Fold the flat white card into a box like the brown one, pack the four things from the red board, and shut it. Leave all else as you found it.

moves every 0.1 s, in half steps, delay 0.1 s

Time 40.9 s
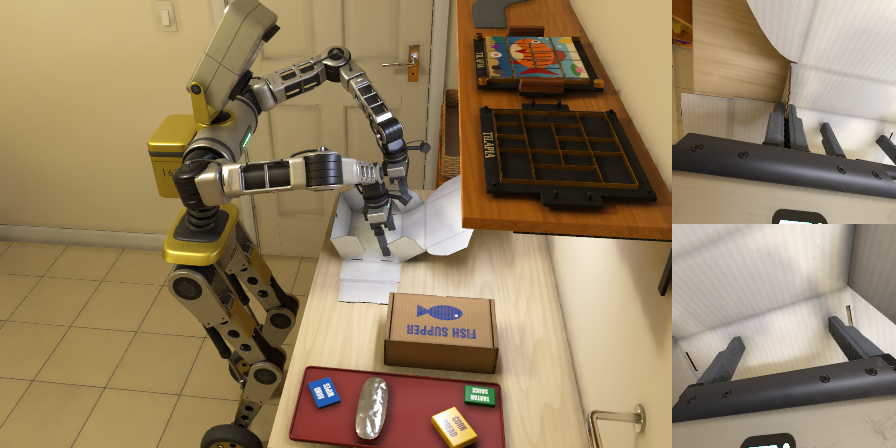C535 R528760604525597496482500402110e487670551 L541746639523597496484500401004e494665698

L450558501
L458564502
L470564500
hold
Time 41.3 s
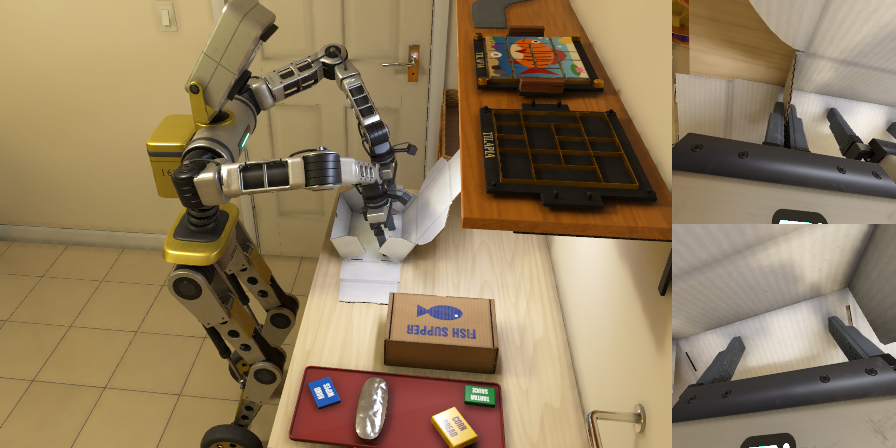C535 R528760604526596495482500402110e487671551 L533749640525597496484500401004e493665701

hold
hold
hold
hold
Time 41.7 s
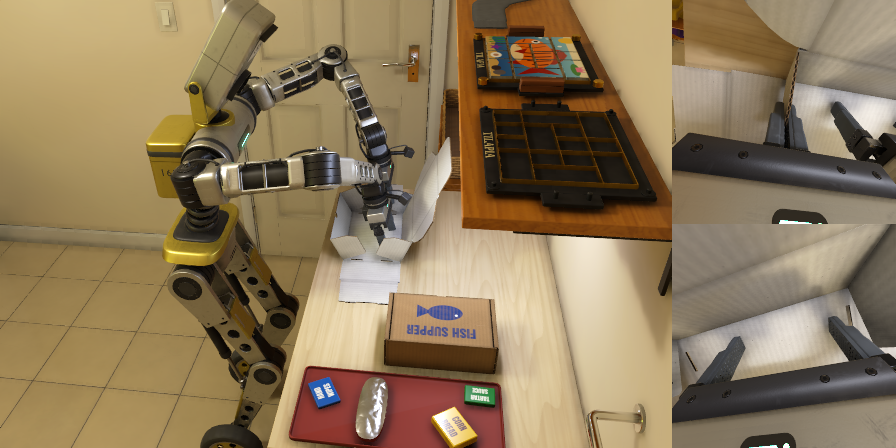C535 R528760604526596495482500402110e487671551 L531751640523597496483500401003e493666701

L498546498503504504504
L498548498500502498500
L500546498499500494504e505530503
L504538497501500492500e505530503
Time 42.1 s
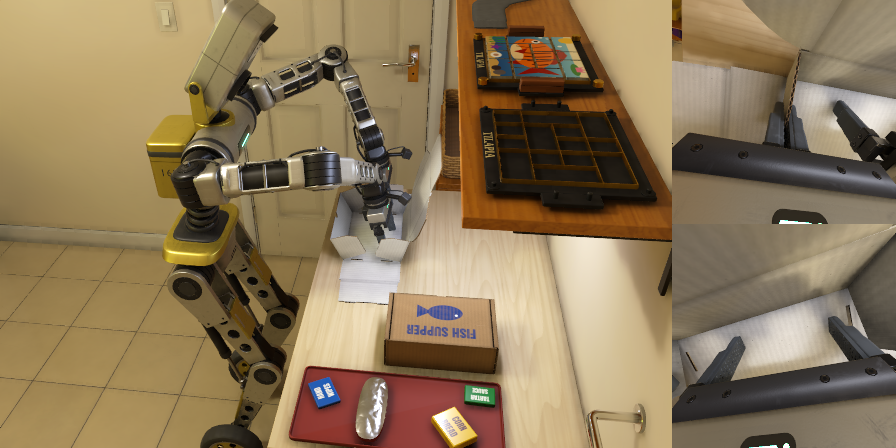C535 R528760604526596495481500402109e487671551 L530752641525597495484499401003e492667702

L504534499501498490500
L504532501499496490500
L505530503499496492500
L506530503499496492500
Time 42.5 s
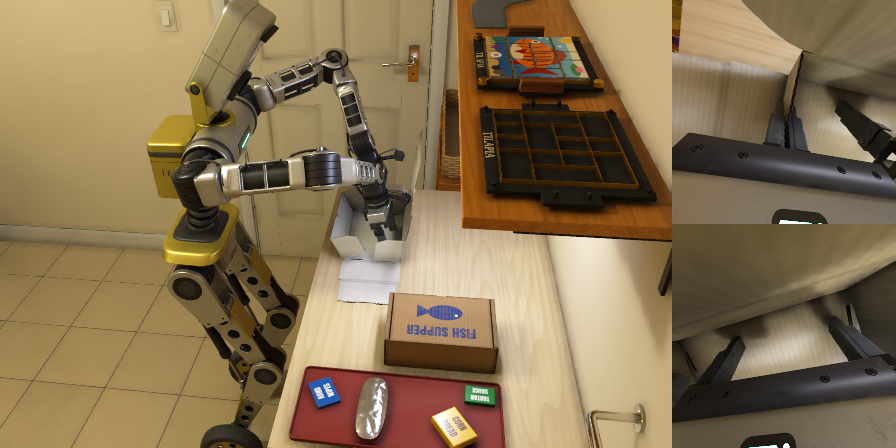C535 R528760604526596495480500402109e487671551 L529755640536593495487500401003e492670704

hold
hold
hold
R495496495503504504460 L509522505501498504500
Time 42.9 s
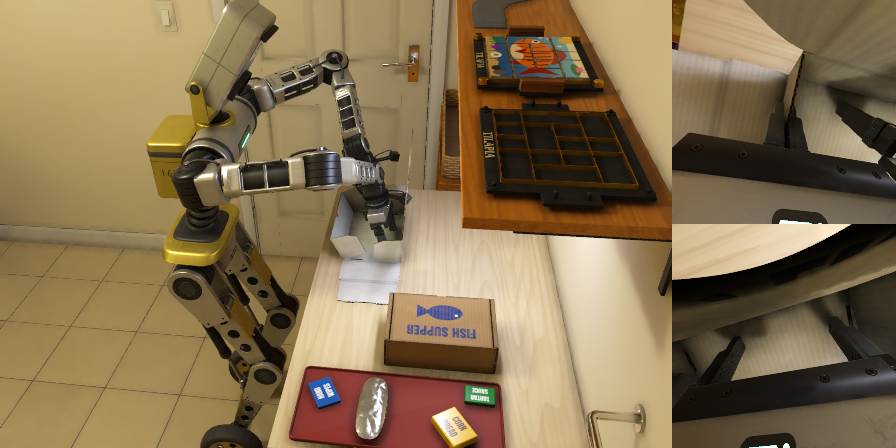C535 R528760604526596495480500402109e487671551 L529755640541591495488500401002e492671704

R485470494505512505460 L509522505501498504504
R477462493516534510466e490470469
R469476492525556517500
R466492489531568522500
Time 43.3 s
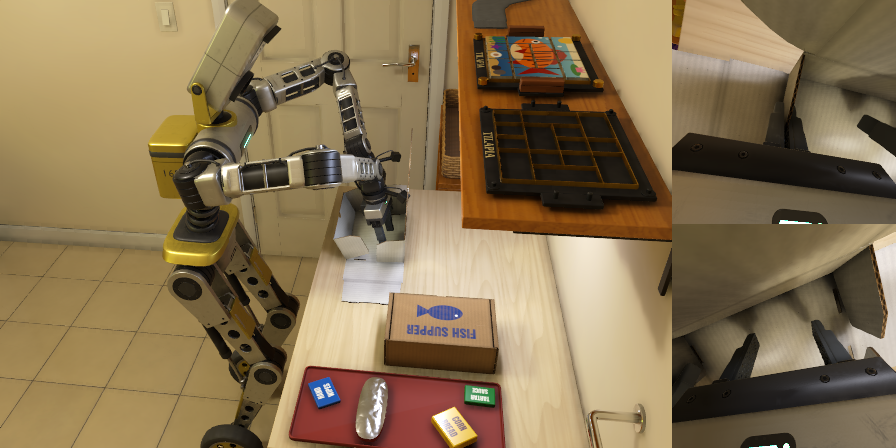C535 R525755603521598497468504405069e486667547 L530756640542591495489500401002e492671704

R464498489534574524500
R464500487534576526500
R466500489534576526500
R468500488534576526500e475508437
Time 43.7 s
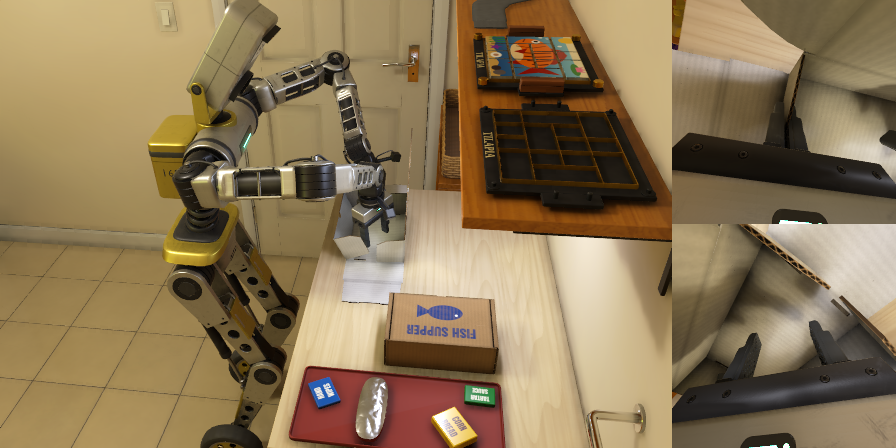C535 R517754600507599514423514438064e483668535 L530756640542591495489500401002e492671704

R470500490534574524500
R472500490531572522500
R475504491529564522500
R485516494520544515500
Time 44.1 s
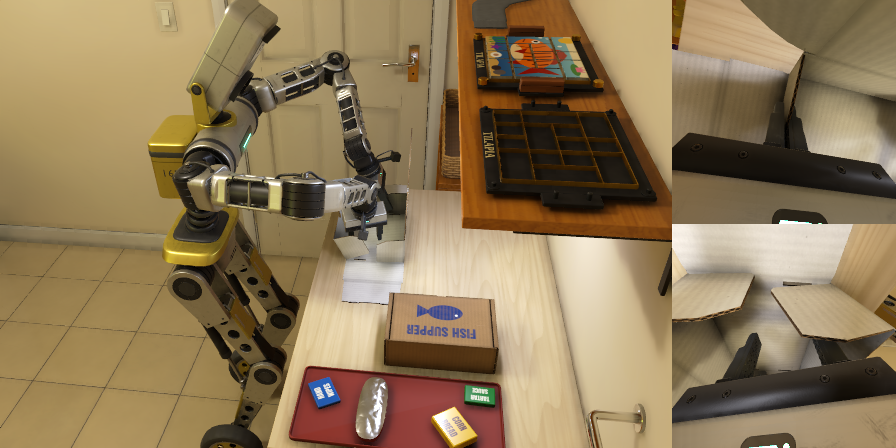C535 R510753598504593535401508491064e477670522 L530756640542591495489500401002e492671704

R497526496509522509500
R512526498
R522520497
R526516496500500500500
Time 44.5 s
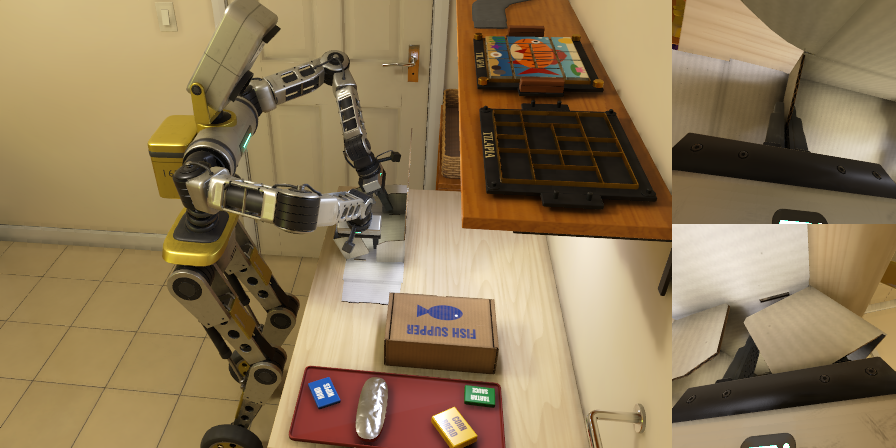C535 R509757597505590543401500513064e475674517 L530756640542591495489500401002e492671704

R528518496
R530518498
R528520498
R520526499
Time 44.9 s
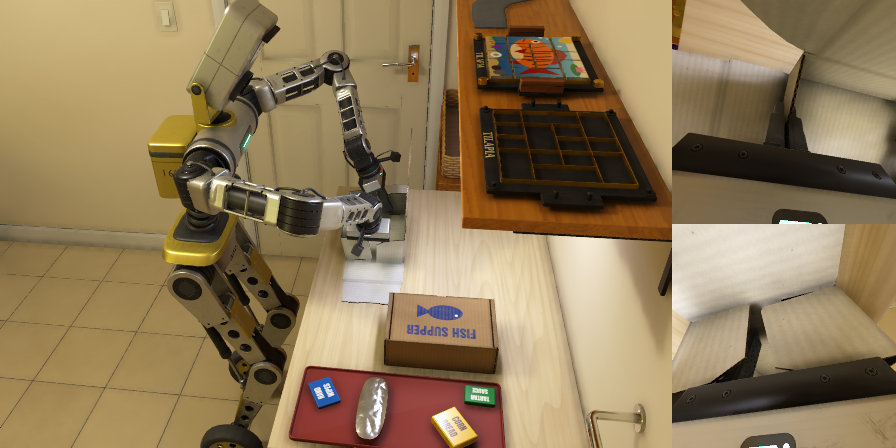C535 R515759596505590543401499514064e476677519 L530756640542591495489500401002e492671704

R510532499
R508534499
hold
hold
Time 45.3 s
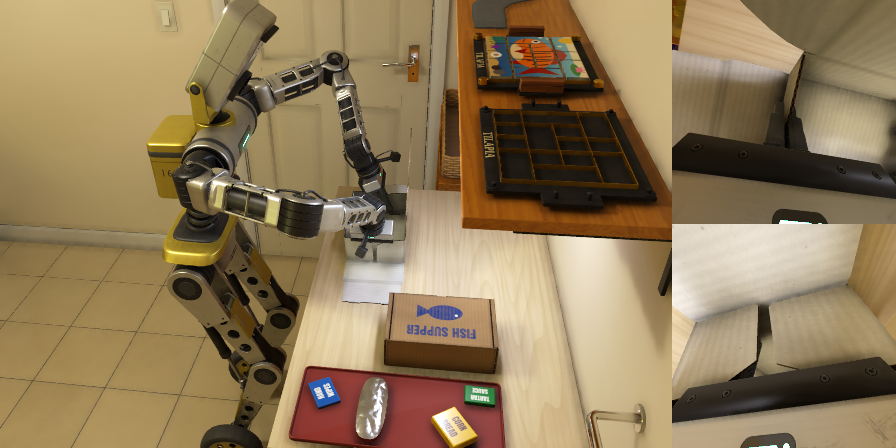C535 R517759596506590544401500513063e477679519 L530756640543590495489500401002e492671704

R506534497504500499500 L498506502501500508514
R506534497508500499500 L498492502
R504534497510500499500 L500464502501500510500
L498444502502498514500
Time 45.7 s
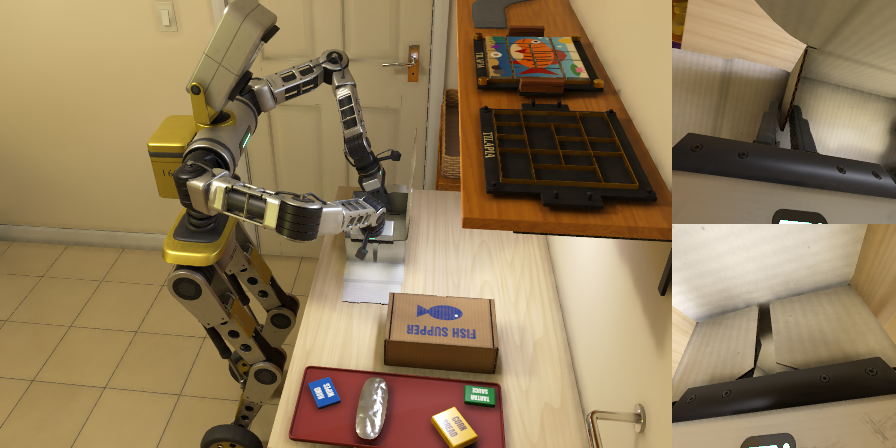C535 R517759596507588547401500514064e476679518 L529754641540592495489500401016e492671704

R500534498506498499500 L497426506503500520500
L496418517504500526500
L497444549504500528500
L500480585502500526500e463494552
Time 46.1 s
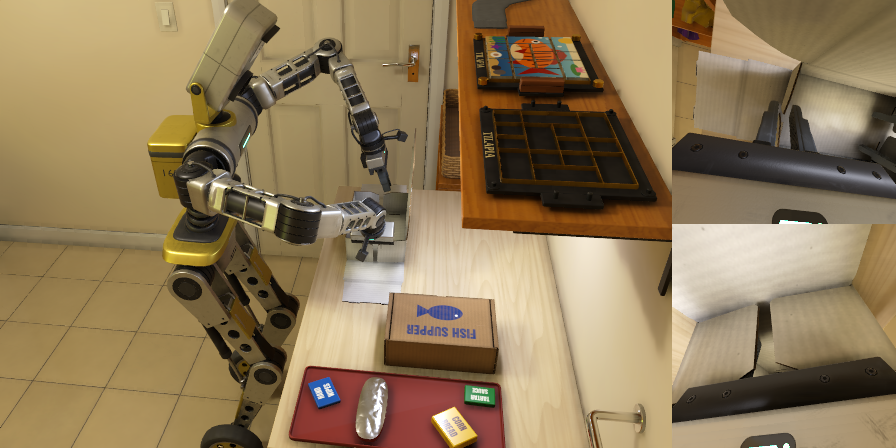C535 R517759596507587549401500513064e475681517 L528738644526597497489500401016e488663707

R498534498502500502500 L503510609501500522500e458512560
L504526615503500520500
L503546609503500520500
L506562604502500516500
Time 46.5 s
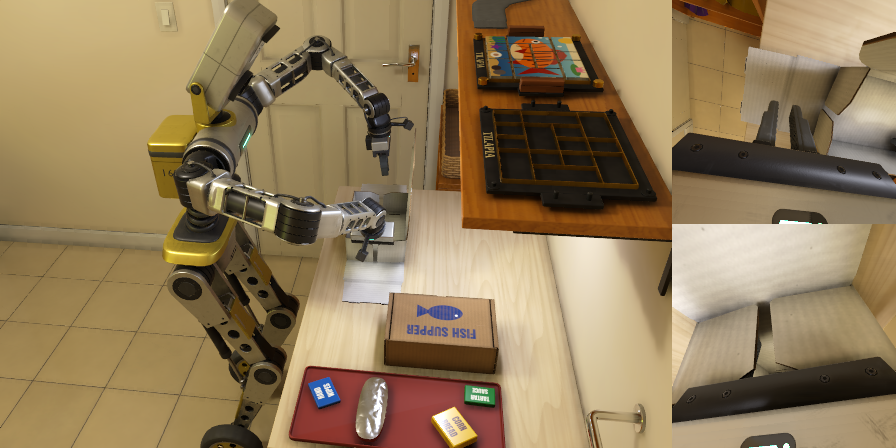C535 R517759596507587549401500513064e475681517 L528740667510599498489499401016e480664719

L509574596502500514500
L508576586504502512500e487544520
L505550554503500508500
L503520520
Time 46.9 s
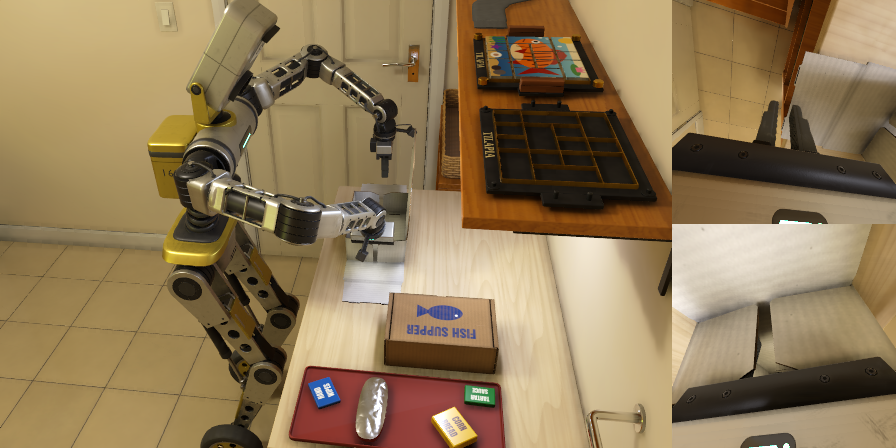C535 R517759596507587549401500513064e475681517 L529755686500600500489500401016e475673726

R498534498 L504502499
hold
hold
hold
L504502497
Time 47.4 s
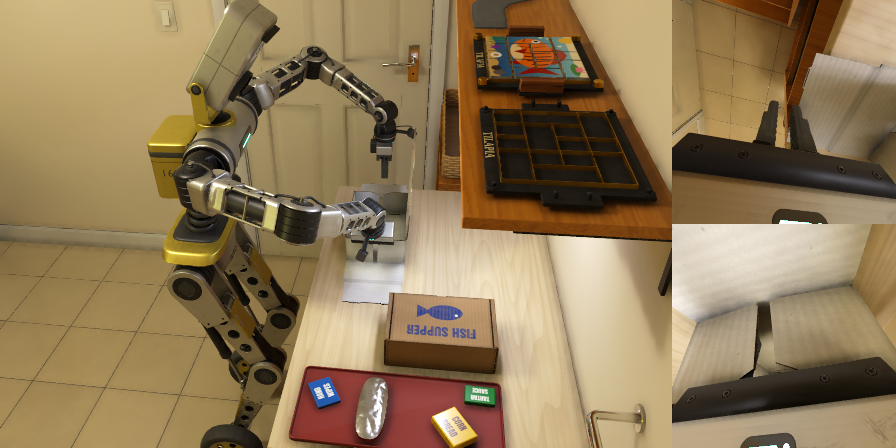C535 R517759596507587549401500514064e475681517 L529756687500600500489500401016e475675726

L506500497
hold
hold
hold
L501516496500500500484
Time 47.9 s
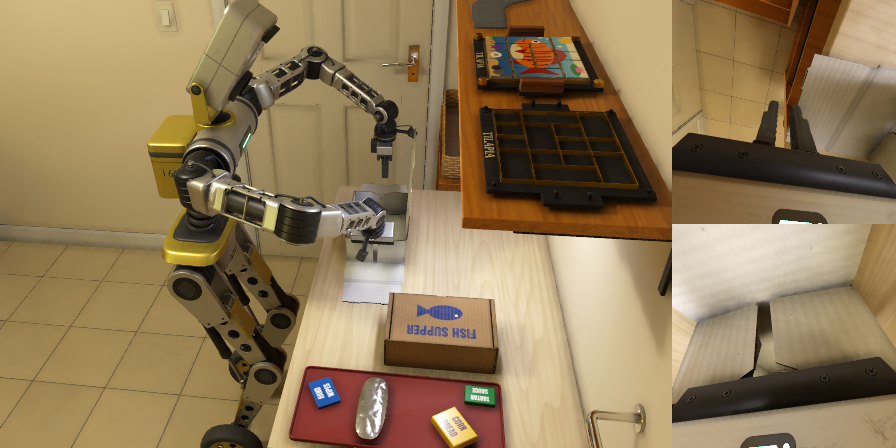C535 R517759596507587549401500514064e475681517 L529755687500600500489500401016e475675726

L501530492
L499534492
L501528492
L500518488
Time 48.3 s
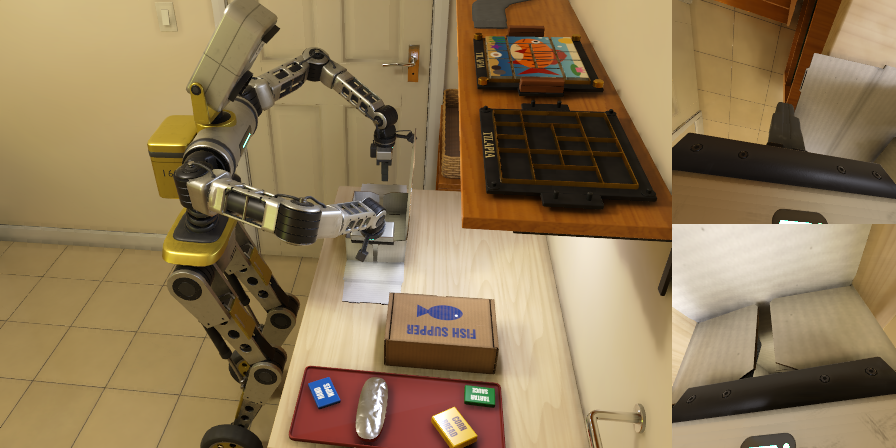C535 R517759596507587549401500514064e475681517 L529760686500600500489500401000e476676725

L502508486
L503494490
L503482494
L503472490494500501500
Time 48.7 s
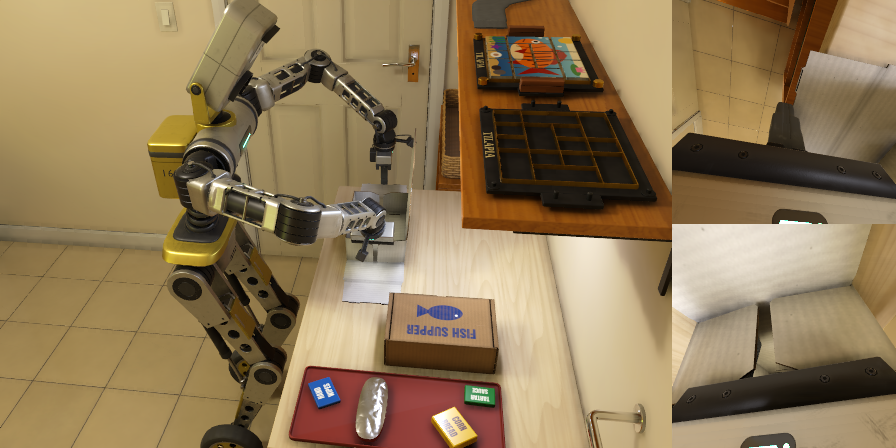C535 R517759596507587549401500514064e475681517 L528761684500600500489500401000e477677725

L502468486490500501500
L501464480478500503500
L500464470466500505500
L498474456452502507500
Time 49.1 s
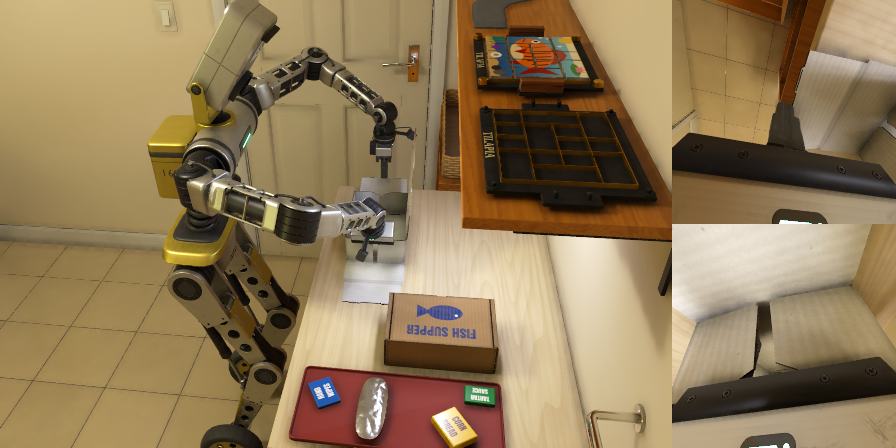C535 R517759596507587549401500514064e475681517 L528754682500600493489493401000e475675727

L498488444443502508500
L498512438448500505500
L499532448462498503500
L499540460474500504500e507520495
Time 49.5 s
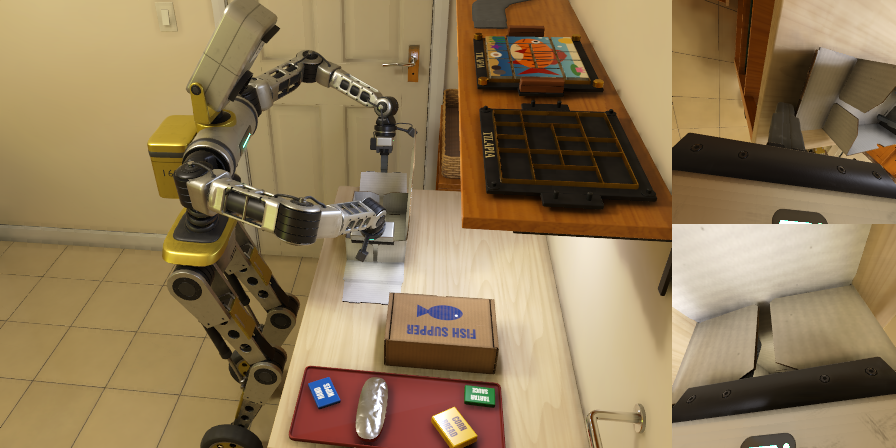C535 R517759596507587549401500514064e475681517 L527751673495591459490459409000e471680730

L497548464484500502500
L497536462488500504500
L492516459491502507500
L492498457491502507500
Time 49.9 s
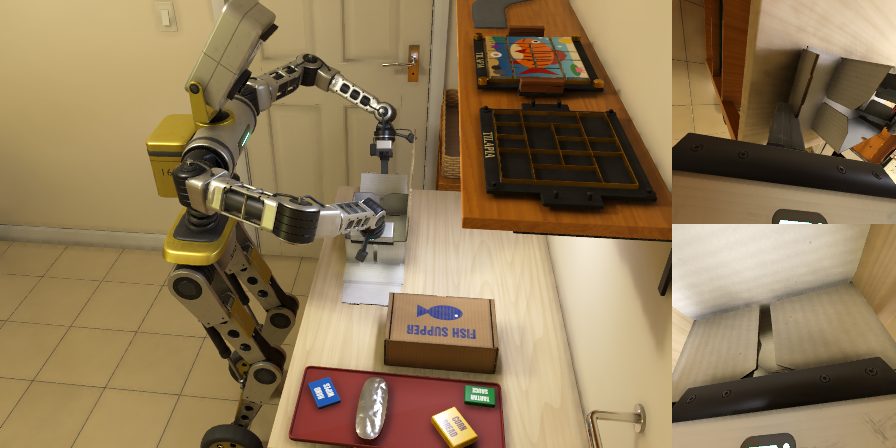C535 R517759595507587548401501514064e475680517 L528753669497584446490446417000e471682730

R498534502 L491480451489504506500
R498534502 L496468456488502504500
L497462466490500501500
L499476478492500501500
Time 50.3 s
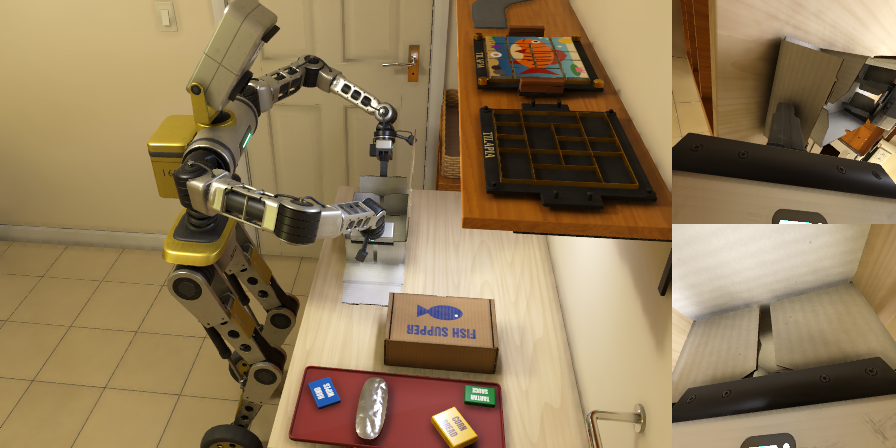C535 R517759595507587548401500514064e475680516 L526749662493580441491440420000e472683730

L501492492
hold
L502504500500500502500
hold
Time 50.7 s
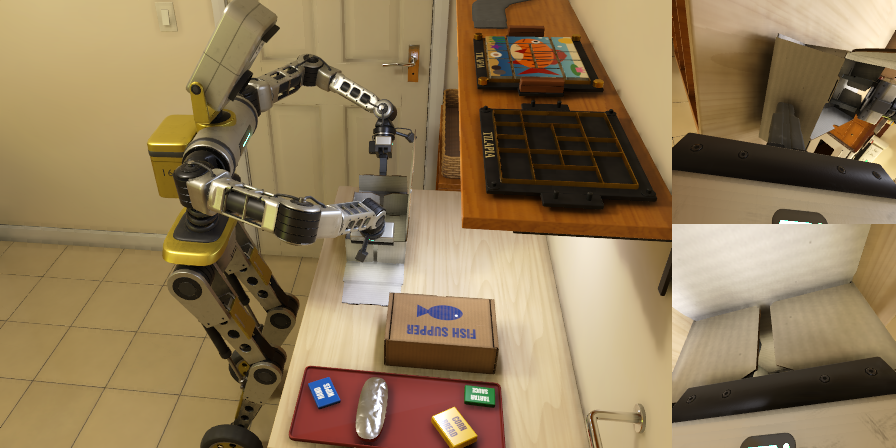C535 R517759595507587548401500514064e475680516 L526745658493578437491437423000e471682730

L502504498500500502540
L503506494498500502540
L502506488496502501540
L504506483494502501527
L503508481494500501500
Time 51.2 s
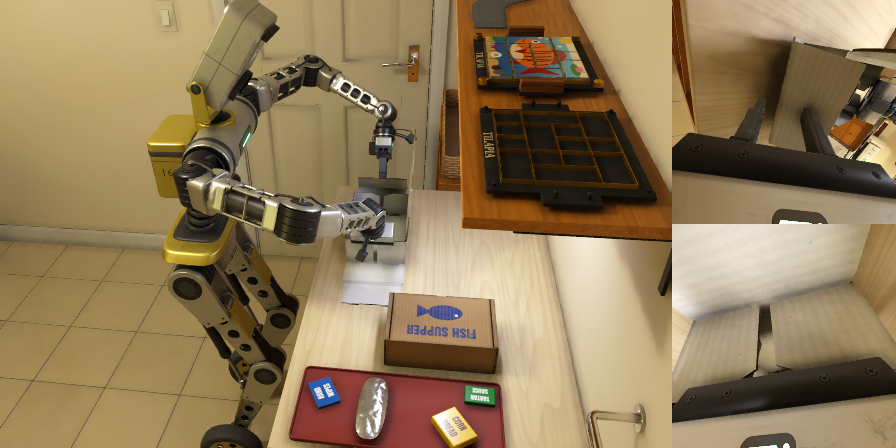C535 R517759595507587548401500514064e475680517 L525745657493577436491436424046e472683729

L502506471
L500504460498500500500
L499500450e520492485
L499496446e524488481
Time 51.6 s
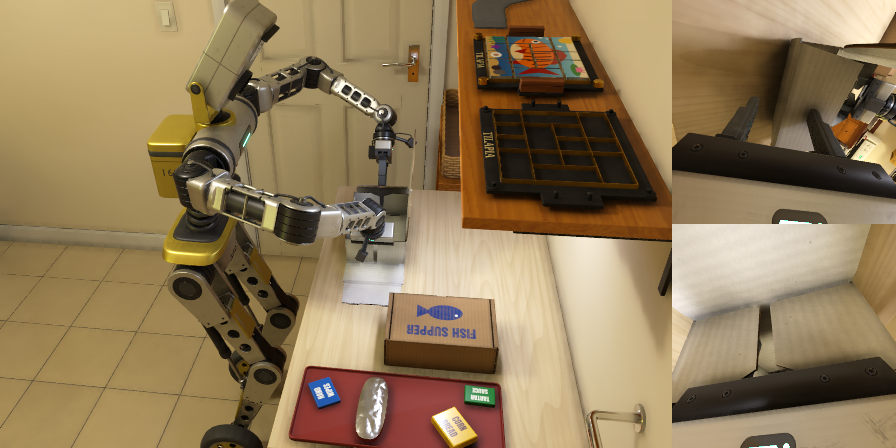C535 R517759595507587548401500514064e475680517 L525745651493574433491433426064e474684728

L499490446506500501500
L499490448514500500500
L502496453529498494500
L505504463545498488500
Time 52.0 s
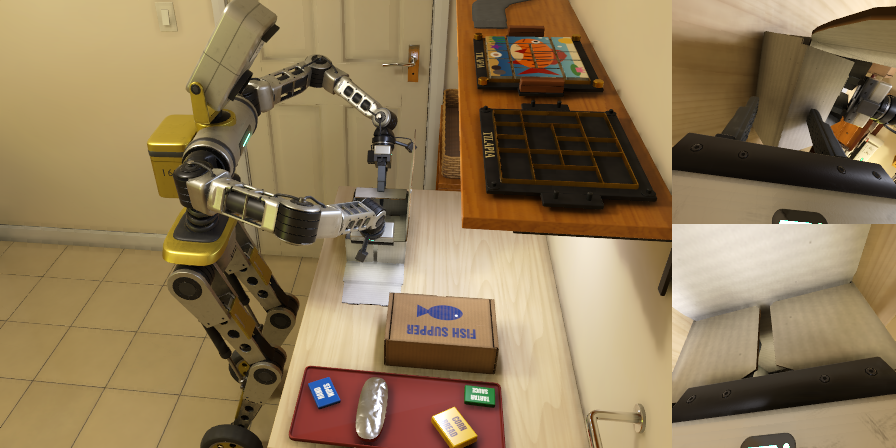C535 R517759595507587548401500514064e475680517 L523743640493577437491436423064e479680723

L513514476552496479500e544434435
L521520489550494469500e535428433
L522524501547492461500e526446442
L521526507542490456500e523474450
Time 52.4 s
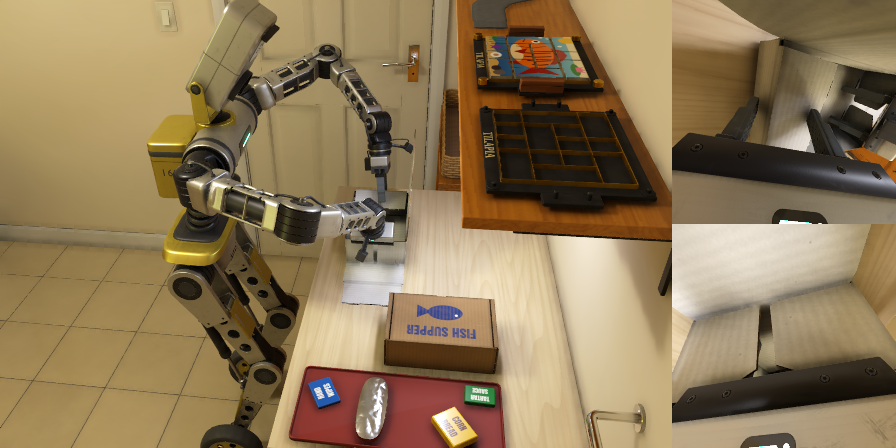C535 R517759595507587548401500514064e475680517 L525744634508594467486468406064e488667710

L514530512532490457500e521500461
L506536513523490463500e517522479
L504542516513494476500e513534490
L504544518504496487500
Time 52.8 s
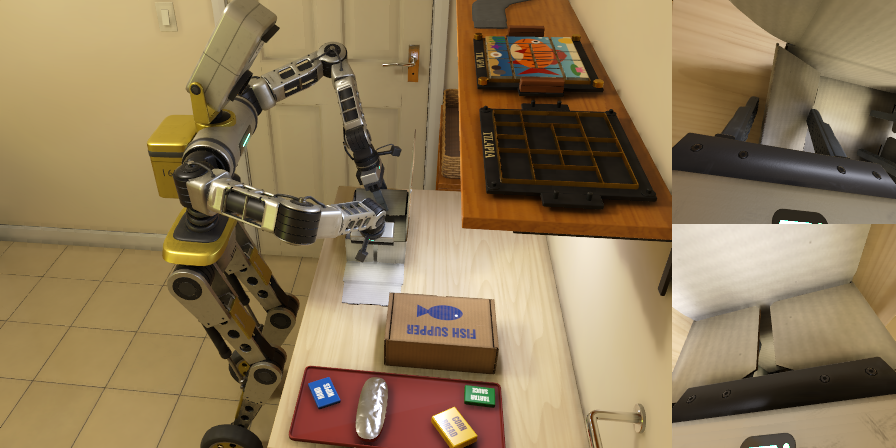C535 R517759595507587548401500514064e475680517 L527749636535593490486495401064e492665702

L504530514501498496500
hold
hold
hold
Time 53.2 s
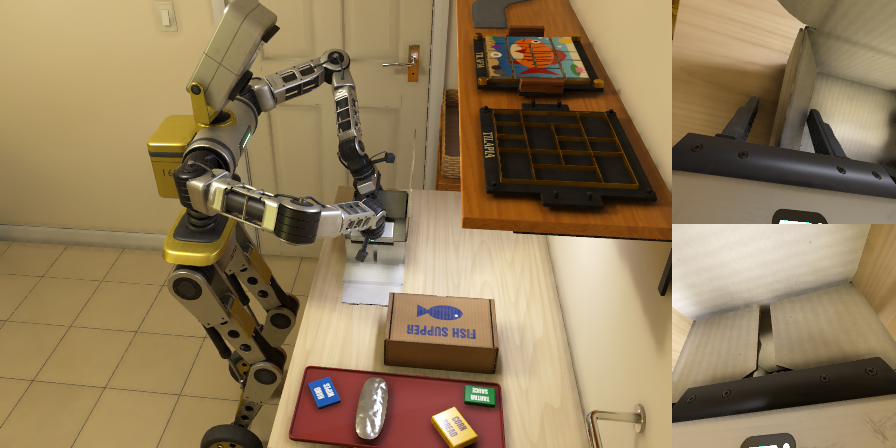C535 R517759595507587548401500514064e475680517 L527756638544590495489500401064e493670702

hold
hold
L506504501
L506504503
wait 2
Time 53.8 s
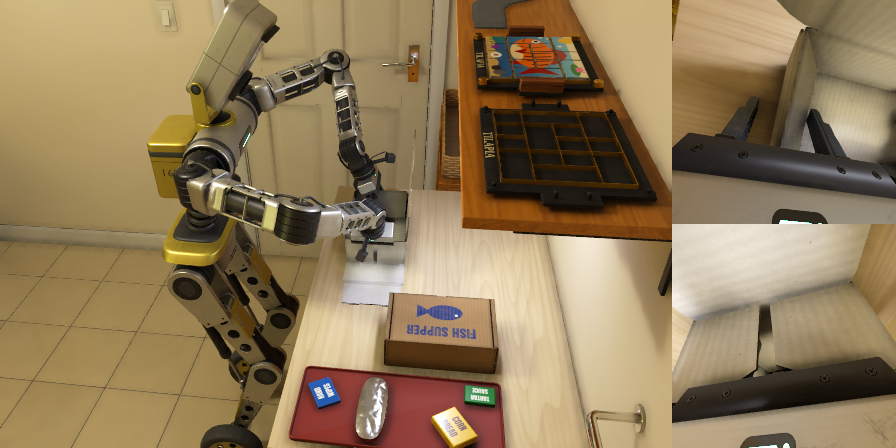C535 R517759595507587548401500514064e475680517 L527756639543590495489500401064e493670702

hold
L505504503500500500460
L505504507500500500460e496512513
L505504507500500500460
hold
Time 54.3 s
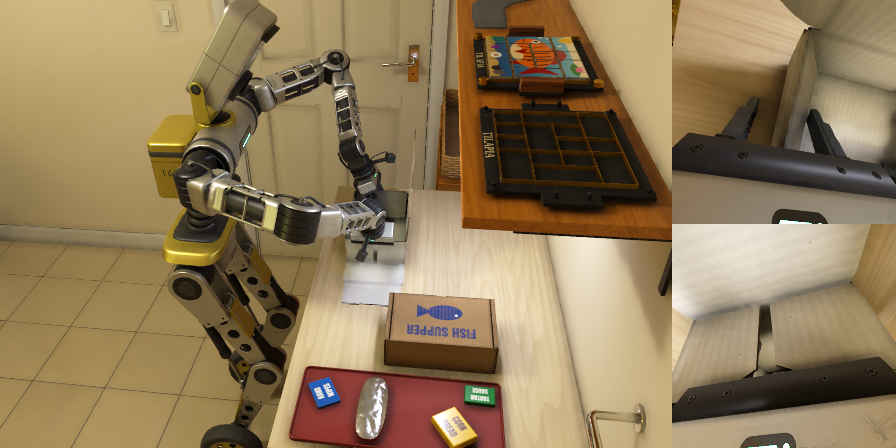C535 R517759595507587548401500514064e475680517 L527756639544590494488499401064e492671704

hold
L505502505502498500460
L505502509502498500474
hold
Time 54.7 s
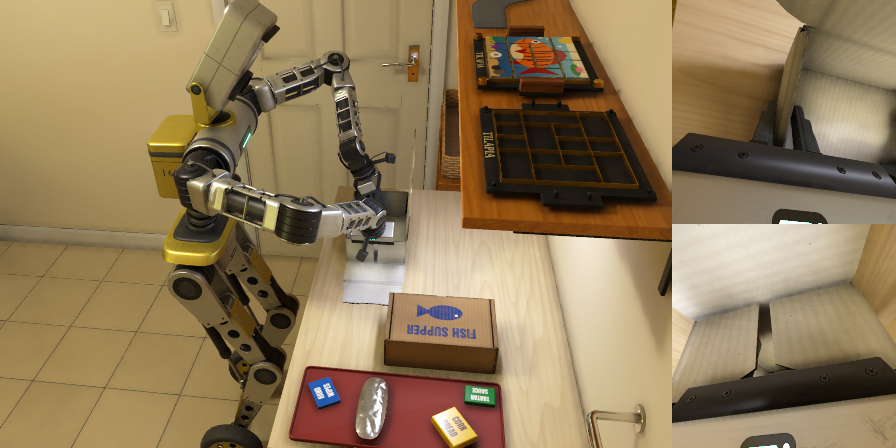C535 R517759596507587548401500514064e475680517 L527756639543590494488499401018e492671704

L504500499
hold
hold
hold
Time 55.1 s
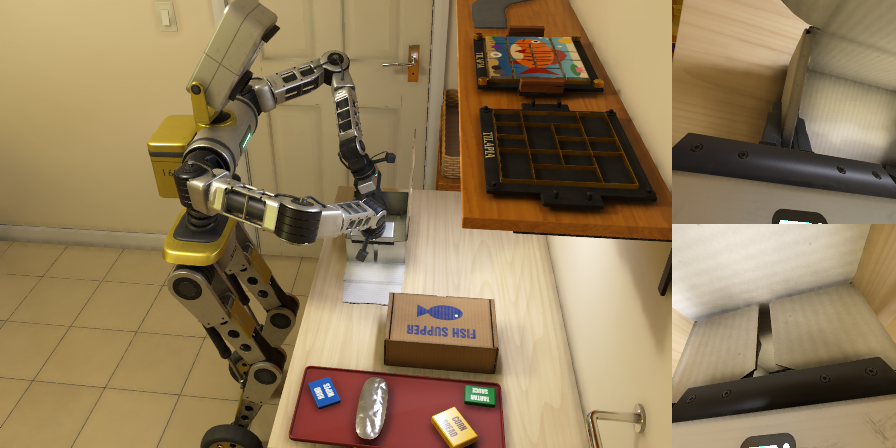C535 R517759596507587548401500514064e475680517 L527756640543590495488500401008e492671704

hold
L504514499500500500507
L504530501
L505544503500500500507
